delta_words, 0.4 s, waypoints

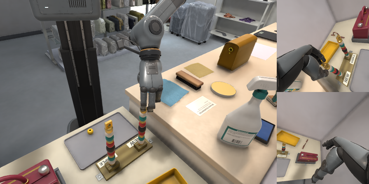R -323 55 361, 0 100 0, 24 0 -97, 96, tips 17 -13 122, 29 106 123, 6 107 125, -18 107 121. L 36 364 417, -1 100 2, -13 -2 99, 28, tips 17 -25 123, 26 -69 125, 6 -69 124, -13 -40 66. Base. Camera 606, 3 61 79, 100 -4 0

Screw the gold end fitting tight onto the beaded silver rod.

R near 1 L near 2 ccw 47 tipright 1 open 1t500500500i500500500m500500500r500500500 B501500500
